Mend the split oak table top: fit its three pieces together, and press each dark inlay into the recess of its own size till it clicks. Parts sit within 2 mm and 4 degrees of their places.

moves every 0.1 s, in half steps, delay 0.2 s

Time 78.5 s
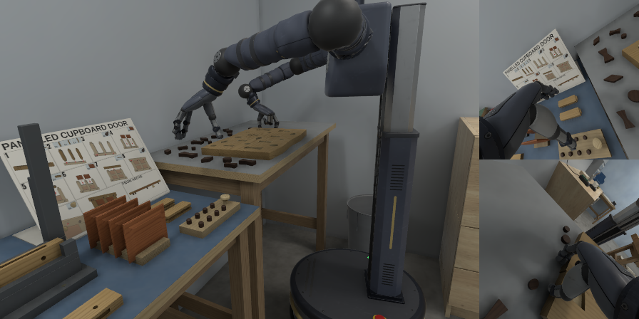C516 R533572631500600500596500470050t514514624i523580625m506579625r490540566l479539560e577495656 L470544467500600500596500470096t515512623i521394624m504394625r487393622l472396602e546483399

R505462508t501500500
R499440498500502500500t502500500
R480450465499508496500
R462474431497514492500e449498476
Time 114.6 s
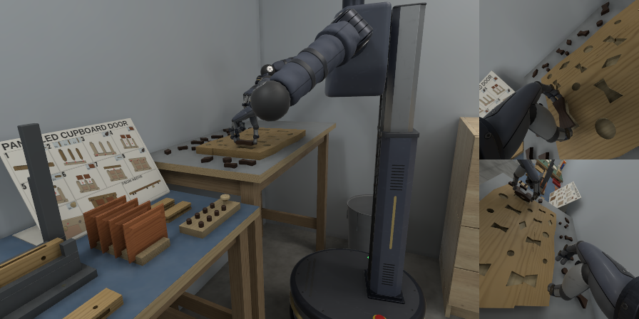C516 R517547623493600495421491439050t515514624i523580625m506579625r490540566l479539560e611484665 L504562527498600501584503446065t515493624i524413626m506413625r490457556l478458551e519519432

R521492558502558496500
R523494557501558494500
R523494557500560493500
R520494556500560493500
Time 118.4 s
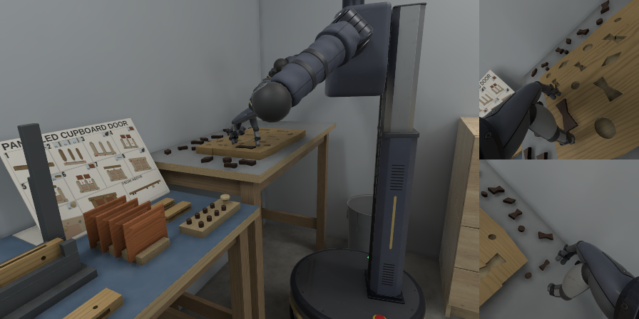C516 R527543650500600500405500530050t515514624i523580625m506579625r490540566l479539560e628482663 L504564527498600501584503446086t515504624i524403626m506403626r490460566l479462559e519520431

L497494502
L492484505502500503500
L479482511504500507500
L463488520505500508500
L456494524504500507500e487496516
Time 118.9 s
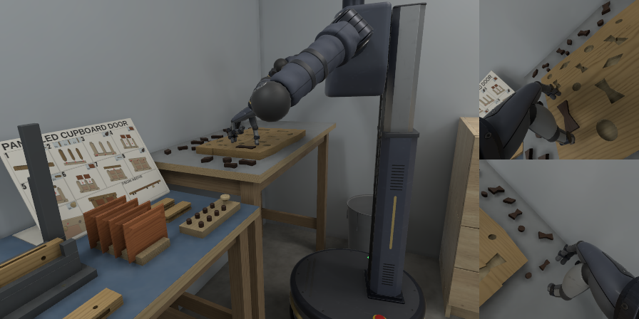C516 R527543650500600500405500530050t515514624i523580625m506579625r490540566l479539560e628482663 L502562527497600502584504446086t515504624i524403626m506403626r490460566l478461560e519519432

L458500523503500505500e487496516
L471510514502500503500
L489522505
L500526500
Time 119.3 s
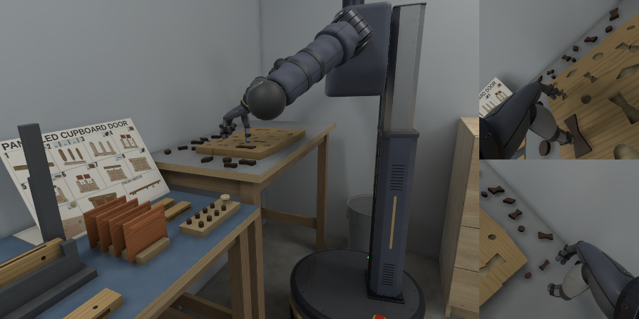C516 R527543650500600500405500530050t515514624i523580625m506579625r490540566l479539560e628481663 L494561532492600505584510446086t515504624i524403626m506403626r490460566l478461560e516519435

L502522499
L501516497
L501516497t500499500
hold
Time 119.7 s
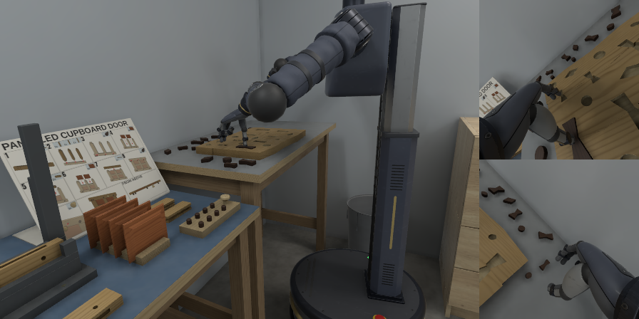C516 R528543650500600500405500530050t515514624i523580625m506579625r490540566l479539560e628481663 L492564533491599506583510446087t515505624i524403626m506403626r490460566l478461560e517520435

hold
hold
L502518496t500498501
L501522497
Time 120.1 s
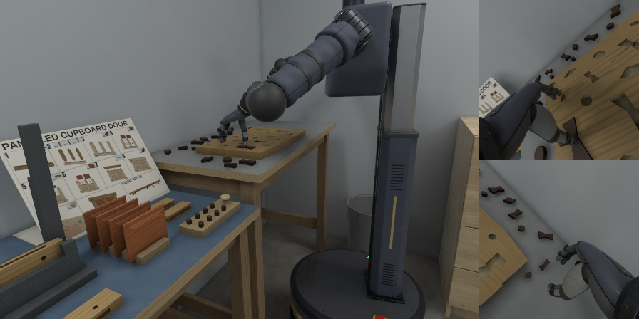C516 R528543650500600500405500530050t515514624i523580625m506579625r490540566l479539560e628481663 L492564533492600505584509446087t515505624i524403626m506403626r490460566l478461560e517520436

L502524496
hold
Lt502497501
Lt502497500
L501520494t502496500i499503500m500504500
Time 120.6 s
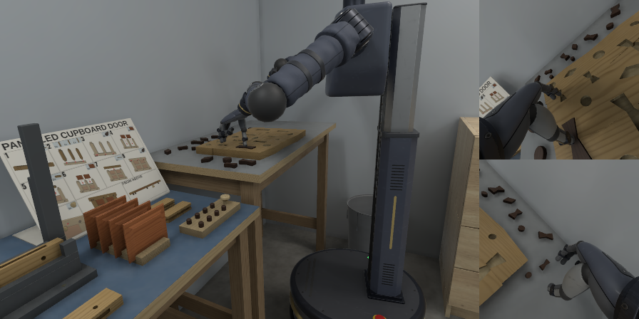C516 R528543650500600500405500530050t515514624i523580625m506579625r490540566l479539560e628481663 L492564533493600505584509446087t514504625i524403626m506403626r490460566l478461560e517520436

L499502496502504506500t501489500i499510500m500511500
L496482501502510506500t501487500i500510499m500511499
L484476513504530507500t500488500i500509499m500512499
L480484520506550506500t500490500i500509500m500505500
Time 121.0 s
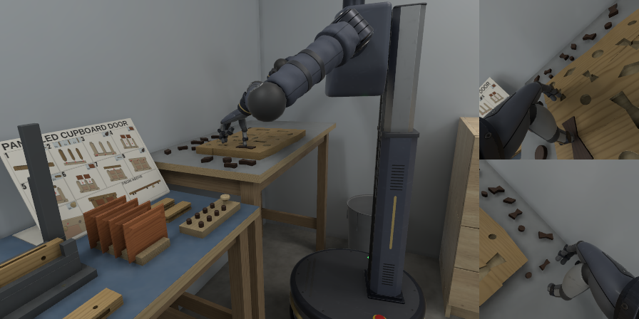C516 R528544650500600500405500530050t515514624i523580625m506579625r490540566l479539560e628482663 L492564533493600505582509444073t515498625i523410626m506411626r490460566l478461560e516520436

L477494523505558504500t500496500i500506500m500505500
L474496522504558502500t500496500i500504500e480454494
L472498523504558502500t500495500i500503500m500504500r500500499l500500499
L472498523504558502500t501479497i499510499m500510498r500500497l501500498
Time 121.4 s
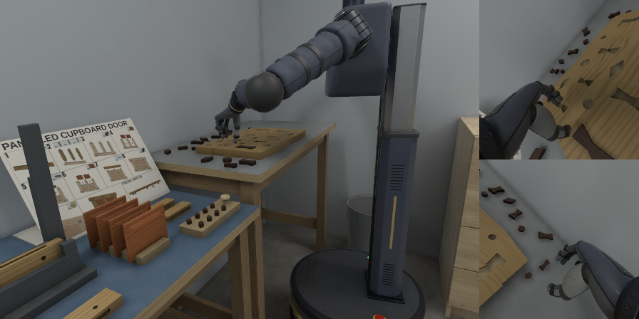C516 R527543650500600500405500530050t515514624i523580625m506579625r490540566l479539560e628482663 L488561538493599510557513419053t515487624i524420625m506419625r490460566l478461560e515514432

L473498525506556501500t500494500i500504500m500503500r500500499l501500500
L472498523506554501500t500506500i500497500m500497501r500500501l500500501
L472500523504556499500
L473500525504558499500
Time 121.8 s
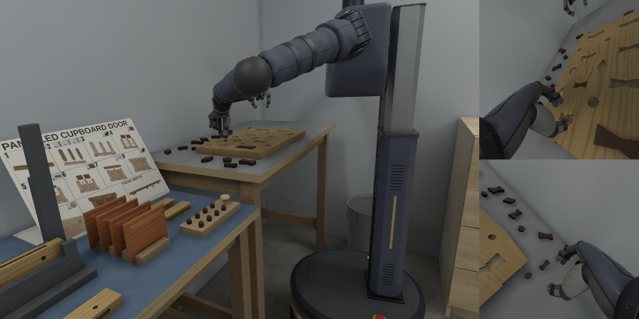C516 R527543650500600500405500530050t515514624i523580625m506579625r490540566l479539560e628482663 L482561543497599516518516403035t515476624i523426625m506425624r490460565l479461559e509505436

L474500526504560499500
L474500526504560499500
L473502525504560499500
L473504525504558499500
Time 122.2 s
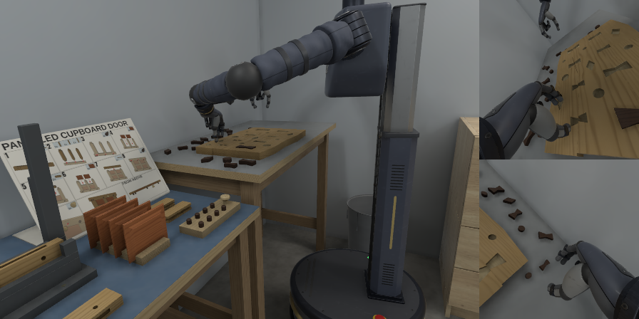C516 R527543650500600500405500530050t515514624i523580625m506579625r490540566l479539560e628482663 L476561548505598518475519405050t515486624i523421625m506421625r490460566l478461560e504507448

L479510519503544498500
L486516512502526499500
L495514503500512500500
hold
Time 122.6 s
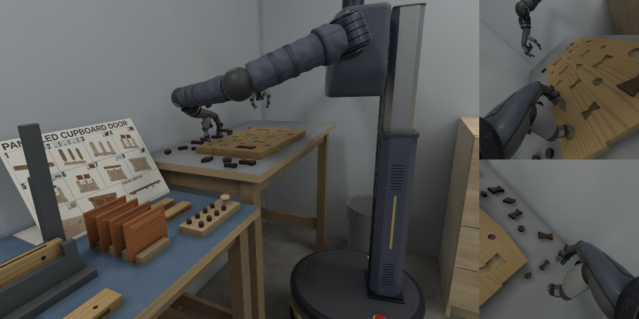C516 R527544651500600500405500530050t515514624i523580625m506579625r490540566l479539560e628482663 L471562553513597518443523421050t515486624i523421625m506421625r490460566l478461560e500510469

hold
L499500498
hold
L497508499
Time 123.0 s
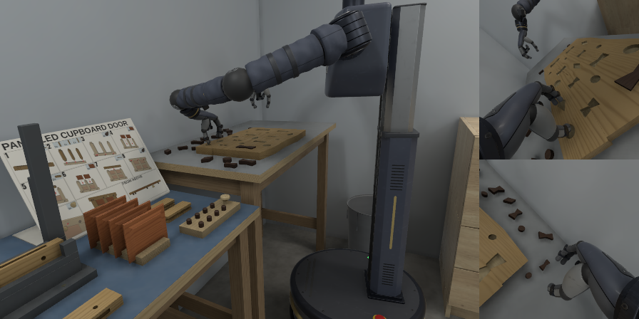C516 R527543650500600500405500530050t515514624i523580625m506579625r490540566l479539560e628482663 L471563554514597518440523423050t515486624i523421625m506421625r490460566l478461560e500510473

L496516498
L498516501
L501512502
L502506503
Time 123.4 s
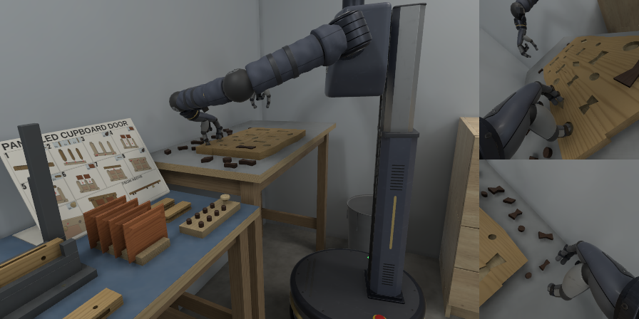C516 R527543650500600500405500530050t515514624i523580625m506579625r490540566l479539560e628482663 L470566553514597518440522423050t515486624i523421625m506421625r490460566l478461560e500511474

L503502505
L504502507
L506502506
L505502504t499499501
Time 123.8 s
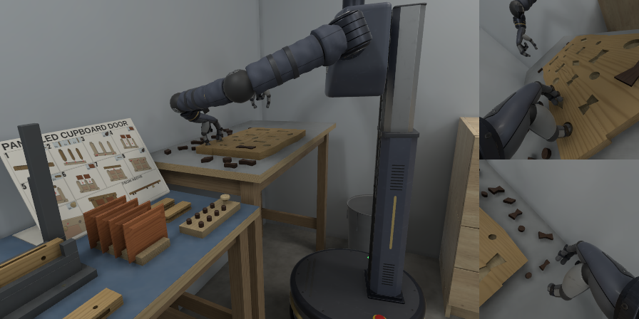C516 R527543650500600500405500530050t515514624i523580625m506579625r490540566l479539560e628482663 L471567554514597518440522423050t515486624i523421625m506421625r490460566l478461560e501511475

hold
hold
L500504500
Lt500498500
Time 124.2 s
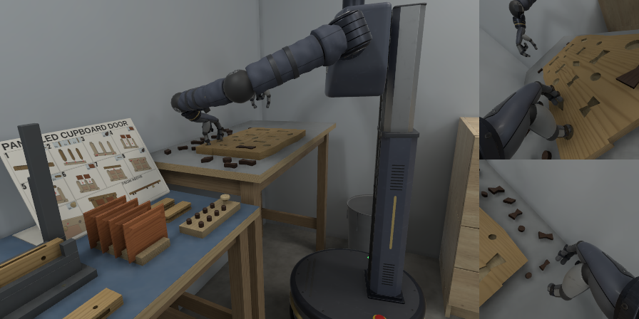C516 R527543650500600500405500530050t515514624i523580625m506579625r490540566l479539560e628482663 L472566555513598518440522423051t515487625i523421625m506421625r490460566l478461560e501511475

L501504502
L502504503t500498500
Lt500497499
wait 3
L505502504t499496500
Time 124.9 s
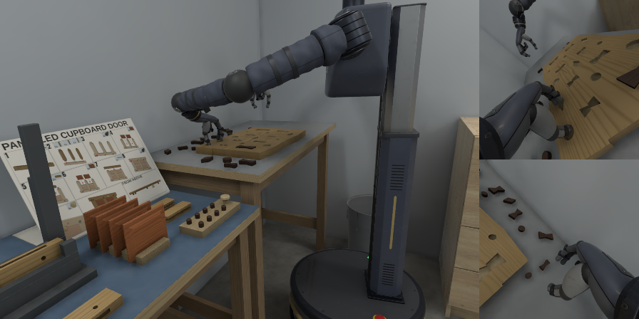C516 R527543650500600500405500530050t515514624i523580625m506579625r490540566l479539560e628482663 L471567555513598517440522423051t515487624i523421625m506421625r490460566l478461560e501511475

hold
L503502505
Lt500494500
hold
Lt500493500
Lt500492500
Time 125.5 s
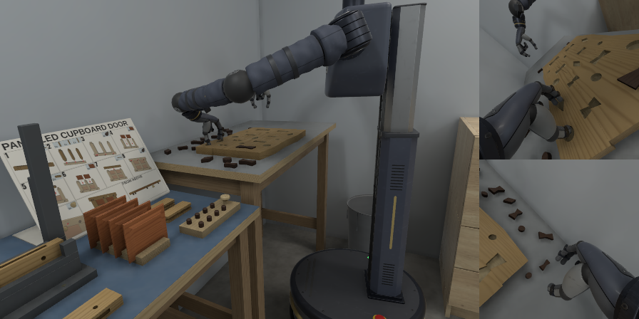C516 R527543650500600500405500530050t515514624i523580625m506579625r490540566l479539560e628482663 L472566555513598517440522423053t515488624i523421625m506421625r490460566l478461560e501511475

L505502504
L506502506t499491500
hold
hold
hold
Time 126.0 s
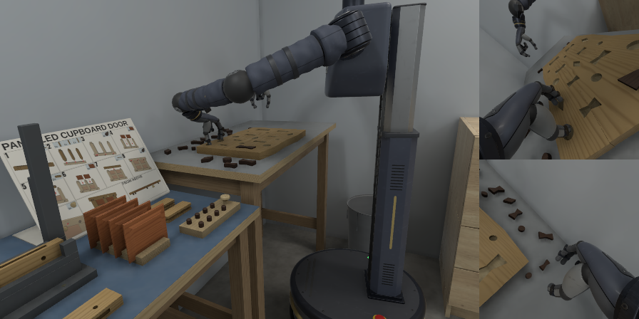C516 R527543650500600500405500530050t515514624i523580625m506579625r490540566l479539560e628482663 L472566556513598517440522423050t515486625i523421625m506421625r490460566l478461560e501511475

Lt500495499
hold
Lt501496499
Lt501497500
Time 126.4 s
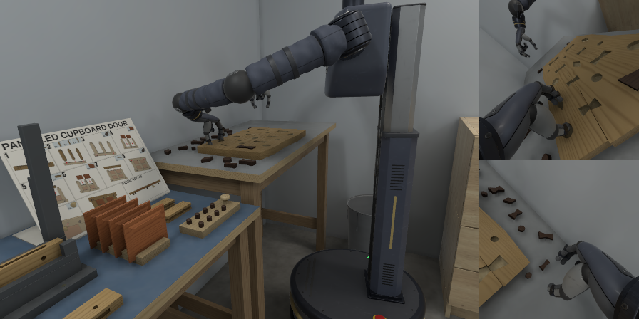C516 R527543650500600500405500530050t515514624i523580625m506579625r490540566l479539560e628482663 L472567556513598517440522423047t514483624i523421625m506421625r490460566l478461560e501512475

Lt501498500
hold
Lt501499500
L502500503
Lt501500500
hold
Lt501499500
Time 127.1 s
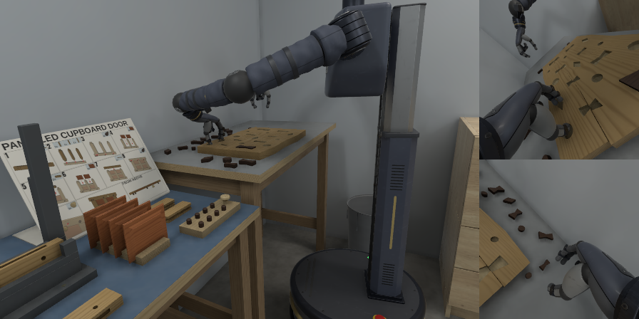C516 R527543650500600500405500530050t515514624i523580625m506579625r490540566l479539560e628482663 L473567556514597518440522423049t515485624i523421625m506421625r490460566l478461560e501512475

hold
hold
Lt501499500
L503502501
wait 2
R501502497500498500500 L500502500t502498500
R502506492501488504500 L497502495
R505510485502476506500 L495500492
R509514477501462509500 L495498492
R511518469500452512500 L497492495t500501500
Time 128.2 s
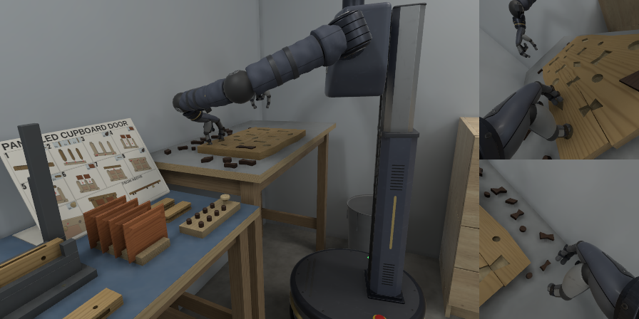C516 R527544650499600500403499526050t515514624i523580625m506579625r490540566l479539560e629482663 L472567556514597518440522423049t515485624i523421625m506421625r490460566l478461560e501512475

R511520466499450513500 L499482498e496486493
R511522466499450513500 L500478500t499502500
R509528470497450514500 L500484500
R510536472496452512500 Lt499501500
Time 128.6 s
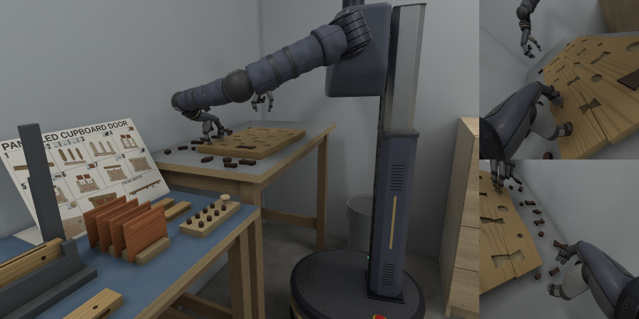C516 R529548643491600499401491493050t515514624i523580625m506579625r490540566l479539560e633481662 L472565555514597518440522423049t516484624i523421625m506421625r490460566l478461560e500510474

R509532473498456511500
R507518474495456511500
R509510473494452509500
R508508468493450512500
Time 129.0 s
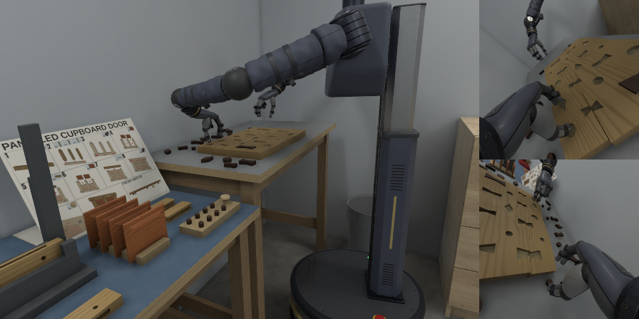C516 R531554637483598492410482459050t515514624i523580625m506579625r490540566l479539560e632482662 L472563555514597518440522423050t515486624i523421625m506421625r490460566l478461560e500509474

R507514467490448511500
R506524470489448509500
R505532475491456508500e448516508
R505538485496474505500e460510505
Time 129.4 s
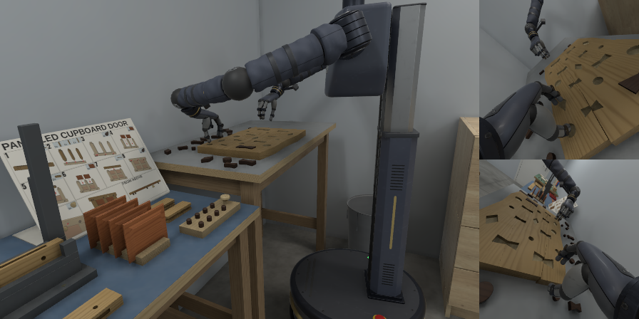C516 R533557630481596480433473431050t515514624i523580625m506579625r490540566l479539560e627484663 L472563555514597518440522423050t515486624i523421625m506421625r490460566l478461560e500509474

R501536494499490503500
R501534497
R501524497
R500512500
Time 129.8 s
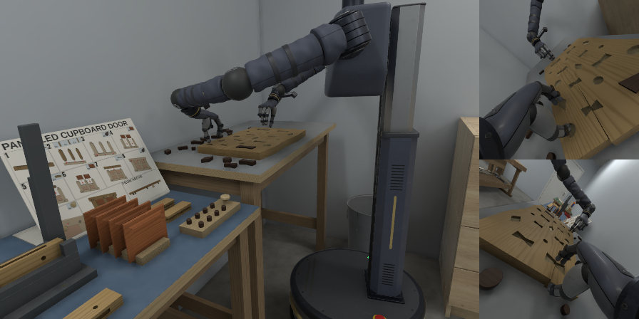C516 R533565626482594472450467420050t515514624i523580625m506579625r490540566l479539560e618487664 L472563555514597518440522423050t515486624i523421625m506421625r490460566l478461560e500509474

hold
hold
R499498498
hold
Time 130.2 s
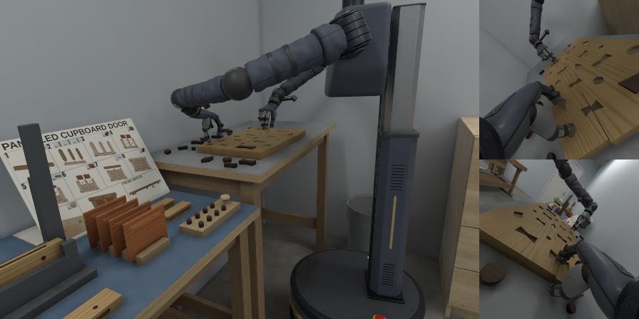C516 R533568626482594472450467420050t515514624i523580625m506579625r490540566l479539560e617488664 L472563555514597518440522423050t515486624i523421625m506421625r490460566l478461560e500509474

R498498497
R496498493
R493498490
R495500492
R496500493
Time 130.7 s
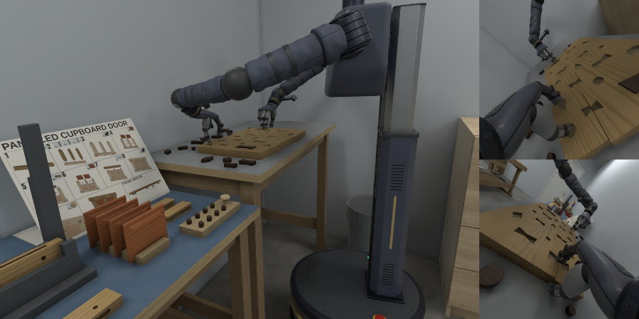C516 R533568625482594472450467420050t515514624i523580625m506579625r490540566l479539560e616488664 L472563555514597518440522423050t515486624i523421625m506421625r490460566l478461560e500509474

R497500492
R497500492
R496500493t501503500
Rt501505500
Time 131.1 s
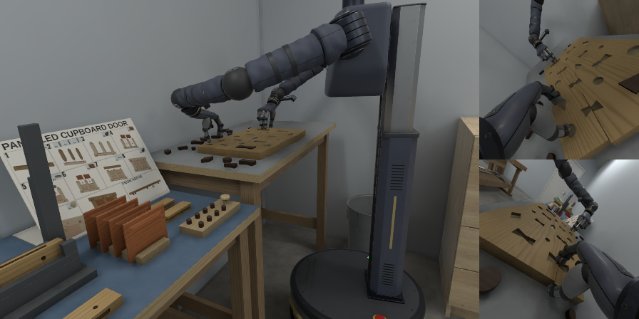C516 R532568623482595472450467420053t514511624i523580625m506579625r490540566l479539560e616488664 L472563555514597518440522423050t515486624i523421625m506421625r490460566l478461560e500509474

hold
Rt501506500
Rt500506500
Rt500506500
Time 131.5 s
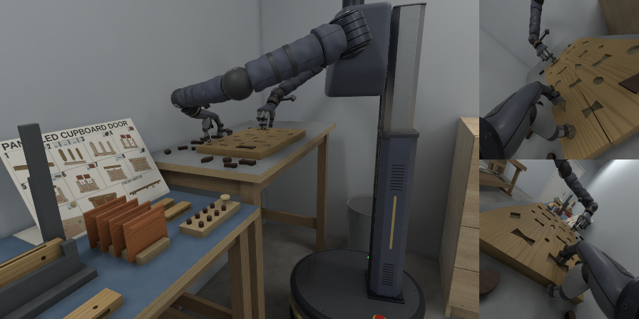C516 R531568623482595473450467420053t515512624i523580625m506579625r490540566l479539560e615489664 L472563555514597518440522423050t515486624i523421625m506421625r490460566l478461560e500509474

hold
Rt500505499
Rt500505499 L499502498
L496510498
Rt500505500 L495516496
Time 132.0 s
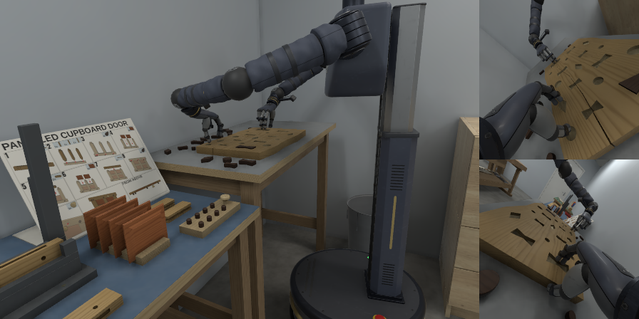C516 R532568623482595472450467420051t515514625i523580625m506579625r490540566l479539560e615489664 L472563555514597518440522423050t515486624i523421625m506421625r490460566l478461560e500509474

L498518497
L501514497
L505508497
L508502495
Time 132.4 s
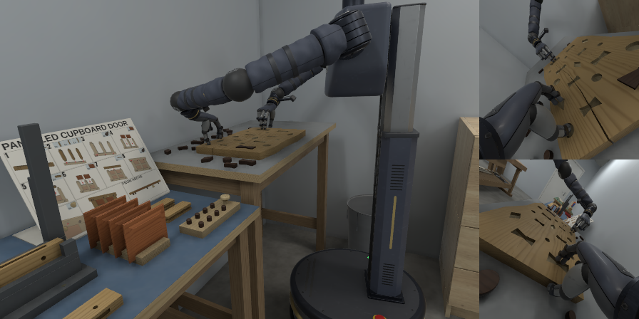C516 R531568623482594472450467420050t515515624i523580625m506579625r490540566l479539560e615489664 L471566555514597518440522423050t515486624i523421625m506421625r490460566l478461560e500510475

L509502492
L510502493
Rt500503500
Lt503500501
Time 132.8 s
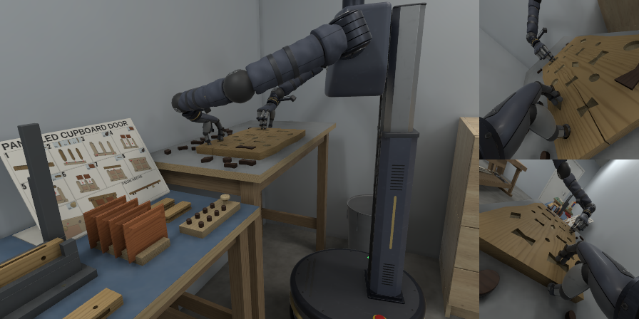C516 R531568623482594472450467420049t515515624i523580625m506579625r490540566l479539560e615489664 L472567554514598518440522423050t514486624i523421625m506421625r490460566l478461560e501511473

hold
hold
R503496505 L494498502t502500500i500505500m500505500
R507488510t501503499 L489494502500498500500
R505462511500504500500 L497476485m500505500
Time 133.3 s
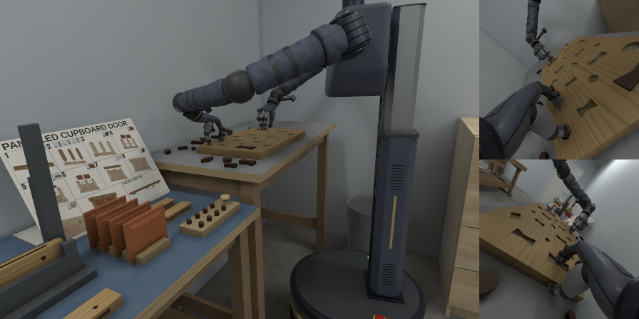C516 R531568623482594472450467420049t515515625i523580625m506579625r490540566l479539560e615489664 L473566554513598518440522423050t513486625i523421625m506421625r490460566l478461560e501511472

R503436508502510499500t500498500 L509462458498496501500i500504500m500505500
R500432514506526494500t500496500 L521470426496494505500i500504500e505482406
R498444525509542492500 L530486404496494505500t500498500i501500500m500501500e516482386
R494464530509550492500t500498500 L532496395495494503500t501483498i500505499m500506498r500499499l500500499
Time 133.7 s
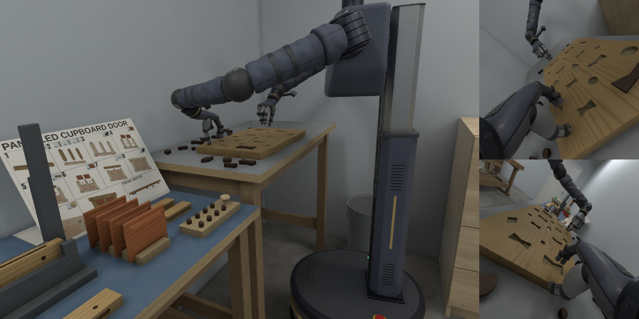C516 R532560625482595473447468421047t515518624i523580625m506579625r490540566l479539560e620486664 L473562550513598517441521422044t515486625i523426625m506427625r490460566l478461560e500510467

R493480533508552490500 L532500395494494502500t500496500i500502500m500501500r500499500l501500500
R491486534507552488500 L530500399494494502500t500495500
R493486533507552488500 L528502400494494502500t501485497i499507499m500506498r500500499l500500499
R492480532505552489500 L528500400495492503500t500494499i500502500m500502499r499500500l500500499
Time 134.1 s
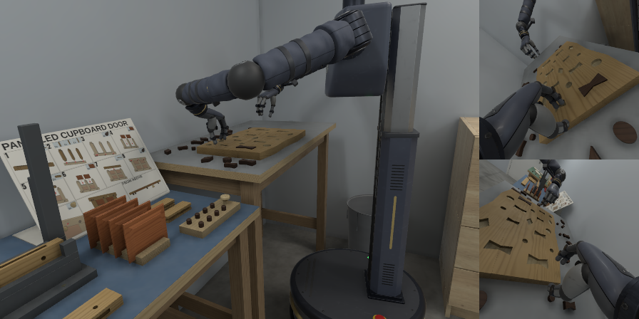C516 R531552632481597486421477443050t515514624i523580625m506579625r490540566l479539560e631482662 L479560528508599514445516418030t516476624i523431625m506432624r490460566l479461559e506506442

R492474532504552488500 L531500401495492503500t499503501i500498501m500497501l500500501e550470419
R491476534503552486500 L531504401494494502500m500495502r500500501l500500501
R491484537501554487500 L528508400494494502500m500497501
R489488538501554487500 L521518426494496502500
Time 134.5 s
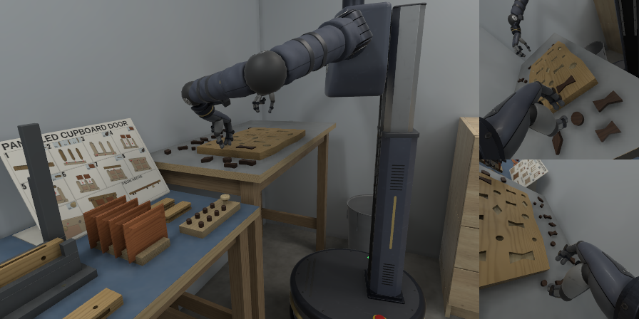C516 R530547639487599497404487476050t515514624i523580625m506579625r490540566l479539560e634481662 L486560505505599510449511415024t515471623i523433625m506433624r490460566l479461559e517502423

R489488538500552488500 L511524459
R491492530498542489500 L503520483
R494496520499530491500
R498498511499516496500
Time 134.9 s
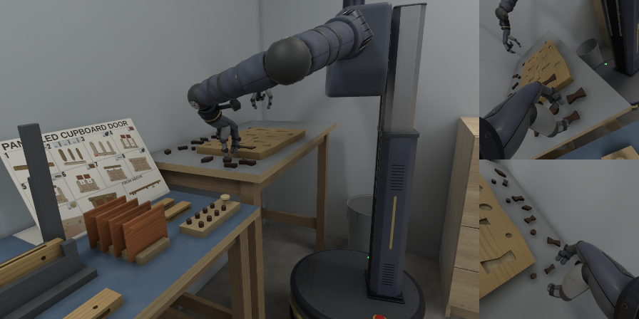C516 R528544648496600500401496516050t515514624i523580625m506579625r490540566l479539560e631482662 L490564489503600507451507413031t515476625i523430626m506430625r490460566l479461560e526498412

hold
hold
hold
L498518501t500495500i500504500m500503500
